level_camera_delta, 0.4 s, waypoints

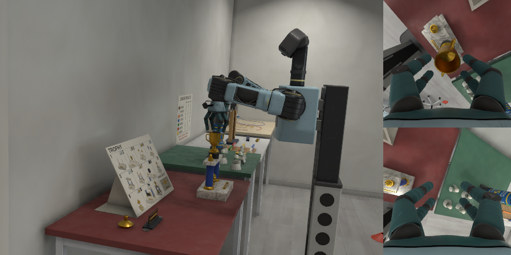R 154 223 2134, -37 91 21, -8 -25 96, 48, tips 19 -32 131, 19 32 131, -19 33 131, -19 -33 131. L 131 267 1879, 0 100 0, -66 0 76, 56, tips 18 36 130, 19 -36 131, -19 -36 131, -19 36 131. Base. Camera 587, 1 14 99, 100 -6 0

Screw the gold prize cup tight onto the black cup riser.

R500500500500500500501t500500500i500500500m500500500r500500500 L500500500500385500501t500500500i500500500m500500500r500500500 B500500500
